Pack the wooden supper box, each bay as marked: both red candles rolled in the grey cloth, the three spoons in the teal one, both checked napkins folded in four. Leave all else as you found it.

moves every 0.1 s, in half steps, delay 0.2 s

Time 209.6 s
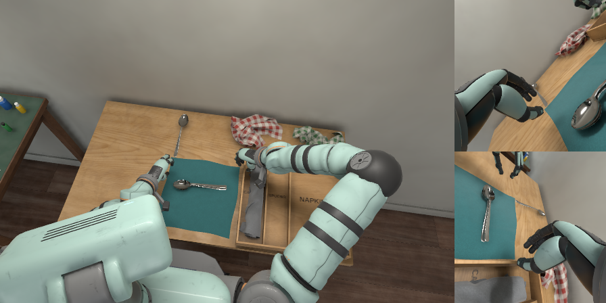C561 R523716357500600500426500567020t513523604i517556606m503555605e571616307 L459722355513591540473542413020t513477604i518444605m503444605e383719291

Re486496503 Le513528509
R498498496e496504500 L500498498e511524509
Re500506500 Le507518509
R500500498
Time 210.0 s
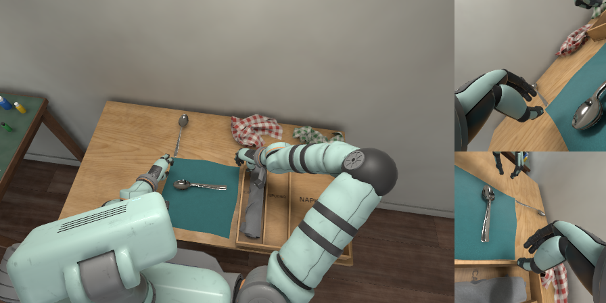C561 R522716357500600500426500567020t513523604i517556606m503555605e569615306 L459721356513591540473542413020t513477604i518444605m503444605e386727293

hold
L498498498
hold
hold
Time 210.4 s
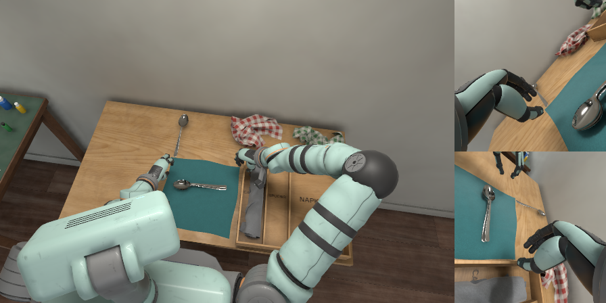C561 R522716357500600500426500567020t513523604i517556606m503555605e569616306 L459721356513591541473542414020t513477604i518444605m503444605e387728294

L500498502500502502500i500499500
L500500522496512504500t500498500i499500500
L498500544494522503500t501494499i500503500m500501500
L498500564491526505500t500499500i500499500m500499500
